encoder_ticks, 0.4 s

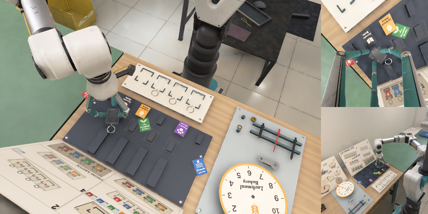R joints 95 40 -91 98 -90 91 -151, 514 -116 26, -6 -3 -100, 87 49 -7, 39, tips 0 -25 199, 23 12 200, -24 13 200. Torso joints 260. Camera 738 167 644, -45 -23 -87, -51 86 4
3129,2503,1009,3168,1024,3085,328,39,0,-25,199,23,12,200,-24,13,200,260

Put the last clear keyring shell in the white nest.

3129,2503,1009,3168,1024,3085,328,17,0,-19,198,13,8,197,-13,7,197,260
